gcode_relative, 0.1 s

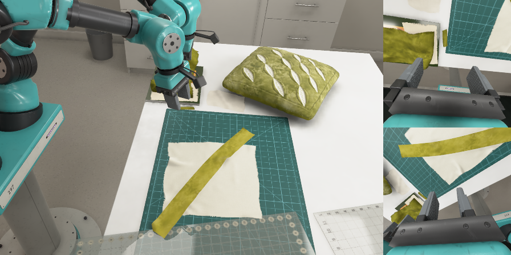R 664 -4 234, 19 4 -98, -41 -90 -12, 41. L 639 241 201, 0 0 -100, 0 -100 0, 94. Camera 788 -750 798, -8 74 -66, 99 14 3

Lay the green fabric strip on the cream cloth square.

M2
